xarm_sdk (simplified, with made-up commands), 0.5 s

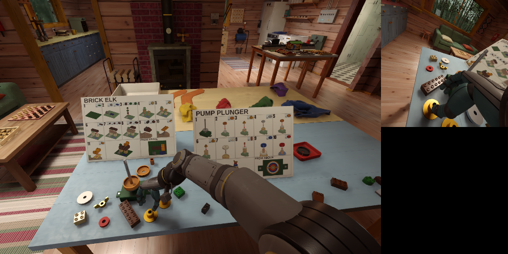R 343 261 848, -26 17 -95, 54 84 0, 35, tips 13 16 104, 20 63 105, 5 63 105. Base. Head -5 34. Camera 28 151 1356, 83 -7 -56, -9 -100 0
arm.set_servo_cartesian([342.7, 261.0, 848.3, 179.8, -18.0, 147.6])
arm.set_gripper_position(364)
arm.move_thumb(12.7, 15.7, 104.3)
arm.move_index(20.2, 62.7, 105.0)
arm.move_middle(5.3, 62.9, 105.0)
base.move(0.0, 0.0, 0.0)
head.move(-4.9, 34.0)

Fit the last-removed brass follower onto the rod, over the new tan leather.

arm.set_servo_cartesian([343.2, 261.2, 830.3, 179.7, -17.9, 147.8])
arm.move_thumb(12.8, 15.7, 104.1)
arm.move_index(20.2, 62.8, 105.0)
arm.move_middle(5.4, 63.0, 104.9)
base.move(-0.1, -0.1, 0.0)
head.move(-4.8, 34.0)
